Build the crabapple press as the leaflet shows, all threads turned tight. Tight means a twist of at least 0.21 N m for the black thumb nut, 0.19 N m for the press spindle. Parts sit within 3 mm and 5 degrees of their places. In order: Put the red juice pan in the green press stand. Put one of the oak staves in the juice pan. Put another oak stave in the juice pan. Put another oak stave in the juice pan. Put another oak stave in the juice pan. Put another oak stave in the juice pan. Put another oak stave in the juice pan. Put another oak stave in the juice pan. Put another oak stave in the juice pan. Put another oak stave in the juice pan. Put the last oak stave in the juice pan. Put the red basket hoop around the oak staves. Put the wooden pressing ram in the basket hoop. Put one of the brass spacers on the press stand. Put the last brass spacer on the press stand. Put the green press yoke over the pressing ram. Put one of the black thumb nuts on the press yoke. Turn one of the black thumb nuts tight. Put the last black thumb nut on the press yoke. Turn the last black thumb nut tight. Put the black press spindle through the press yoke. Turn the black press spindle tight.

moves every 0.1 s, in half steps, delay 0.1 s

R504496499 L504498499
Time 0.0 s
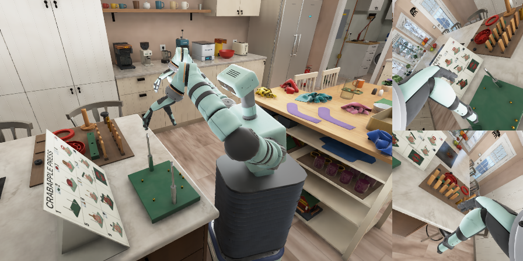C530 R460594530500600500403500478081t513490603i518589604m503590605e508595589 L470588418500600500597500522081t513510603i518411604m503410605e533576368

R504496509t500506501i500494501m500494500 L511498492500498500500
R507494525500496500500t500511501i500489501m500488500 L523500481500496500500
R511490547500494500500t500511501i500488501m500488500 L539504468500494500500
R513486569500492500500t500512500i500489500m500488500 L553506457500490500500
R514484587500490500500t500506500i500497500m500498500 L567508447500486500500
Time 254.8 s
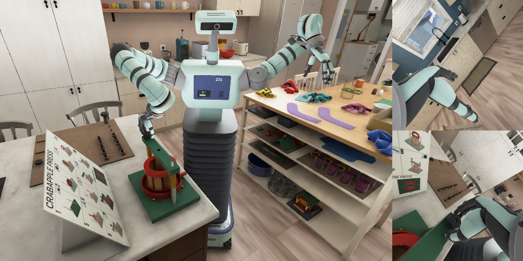C530 R453607433500600500423500563042t513512605i518567606m503567605e428537471 L617555454500600500462500593081t513510603i518411604m503410605e640530541

R496498501500392500500
R496498503500394500500
R498496502500422500500
R498496502500466500500
hold
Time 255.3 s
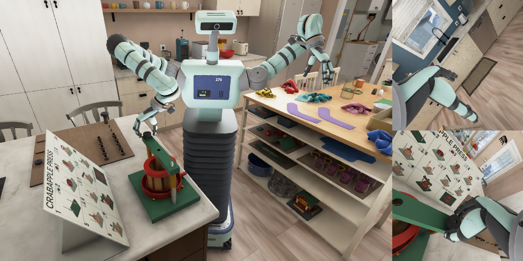C530 R453607434500600500403500474042t513512605i518567606m503567605e422530479 L617555454500600500462500593081t513510603i518411604m503410605e640530541

hold
R500498502
Rt500501500i500499500m500499500
Rt500505500i500495500m500495500
hold
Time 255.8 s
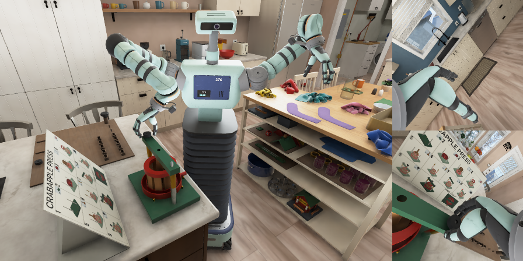C530 R453607433499600500404500471042t513512605i518567606m503567605e422530480 L617555454500600500462500593081t513510603i518411604m503410605e640530541

Rt500505500i500494500m500495500
Rt500505500i500493500m500495500
Rt500505500m500495500
Rt500505500
Rt501509498i500493498m500498499
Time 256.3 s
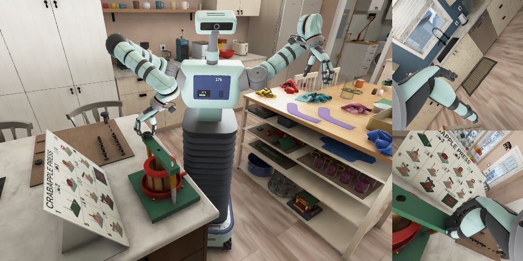C530 R453607434500600500404500471029t513518605i518559606m503560605e422530480 L617555454500600500462500593081t513510603i518411604m503410605e640530541

Rt502523492i499483494m500494497
R498498502500526500500t503531487i499478491m500491496
R498498502500566500500t502526490i499482493m500493497
R499496504500592500500t503527490i499480493m501491498
R499496504498600500500t503527490
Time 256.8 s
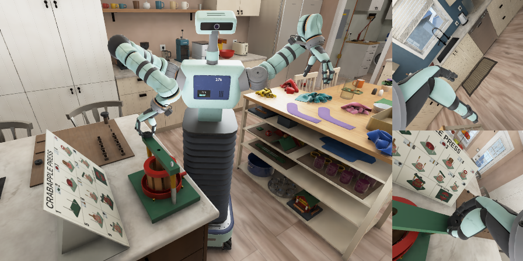C530 R453607433500600500400500503023t512521604i518556605m503557604e425531476 L617555454500600500462500593081t513510603i518411604m503410605e640530541

R499496504498600500500t503524492i499482494m501492498
R499496506500600500500t503518495i499486496m500495498
R501498504500600500500t502513497i499489497m500496499
R501498504500598500500t502510498i498492498m500498499
R501498504500598500500t501507499i498493499m500498500
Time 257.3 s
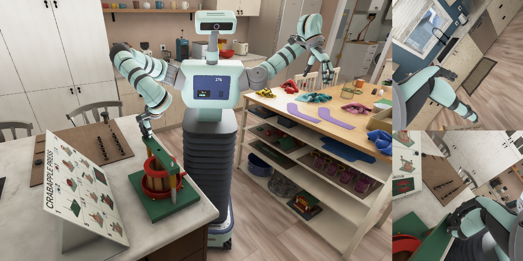C530 R453607434500600500446500584024t513520604i519557606m504557605e428538470 L616555454500600500462500593081t513510603i518411604m503410605e640530541

R502498502500600500500t501506499i498495499m500499500
R502498502500600500500t501505499i499495499
R500498502498598500500t500505499
R500498502498598500500t500506499
R500498502500600500500t500510498i499491498m500497499
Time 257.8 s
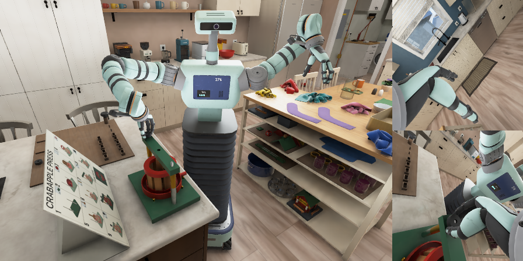C530 R453607434500600500536500593026t514519605i518557606m504557605e417550473 L616555454500600500462500593081t513510603i518411604m503410605e640530541

R500498500500602500500t500513497i499489497
R500498500500600500500t500514497m500496499
R500498500500600500500e453502564
R500498500500600500500t500512497i499490497m500497499
R500500500500600500500t500511498
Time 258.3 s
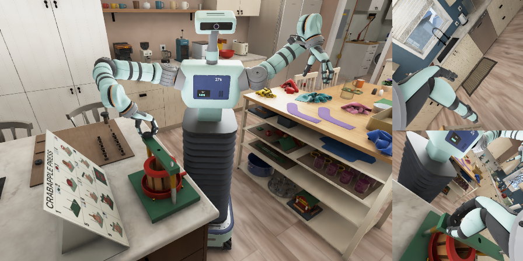C530 R453607434500600500597500525024t513520605i518557606m504557605e402555488 L616555454500600500462500593081t513510603i518411604m503410605e640530540

R498500500500602500500t500509498i499492498m500498499
R498498500498602500500
R498500500498600500500
R498498500498572500500t501510498
R498498500500532498500t501511497i500490497m500497499
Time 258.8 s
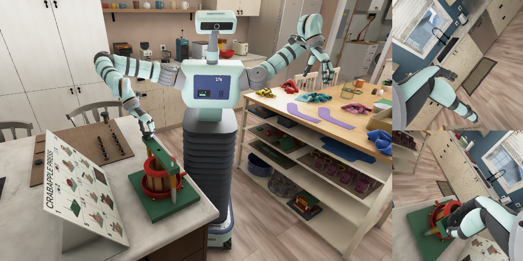C530 R453607434500600500578500437025t513520605i518557606m504557605e394552506 L617555454500600500462500593081t513510603i518411604m503410605e640530540

Rt501512497
hold
Rt501514497i499489497m500496499
Rt500507499i499495499m500498500
R498498500t500499500i499500500m500501500
Ri500501500
Rt500498500i500502500m500502500
Rt500498500i500502500m500503500
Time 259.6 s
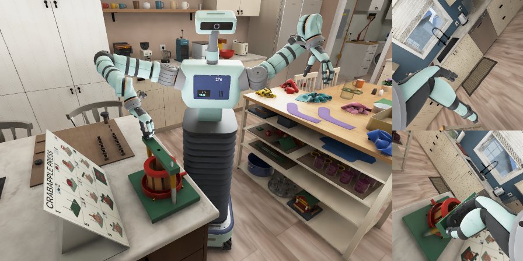C530 R453607434501600500573499432027t513518605i519558606m504558605e394551507 L617555454500600500462500593081t513510603i518411604m503410605e640530540

Rt500497500i500503500m500504500
Rt500493500i500509499m500507500
Rt500495500i499508499m500506500
Ri499505500
hold
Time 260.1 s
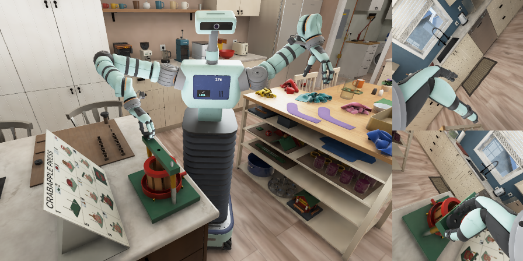C530 R453608433501600500573500432041t513512605i518567605m503565605e394551507 L616555454500600500462500593081t513510603i518411604m503410605e640530540

hold
hold
R500498502500472502500
R500498502500428502500
R500496502500400500500
R500496500500392498500e524508434
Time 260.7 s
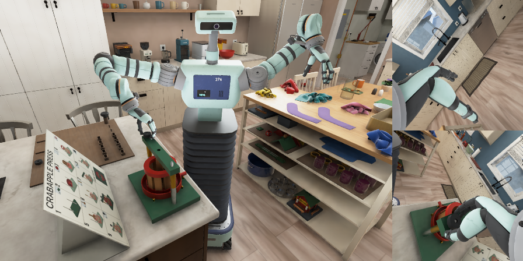C530 R453608434499600501592501461042t513512605i518567606m503566605e394553504 L617555454500600500462500593081t513510603i518411604m503410605e640530540

R502498500500390498500
R502496502498392500500
R503496504498392500500
R501496504500390502500
R501498504500392502500
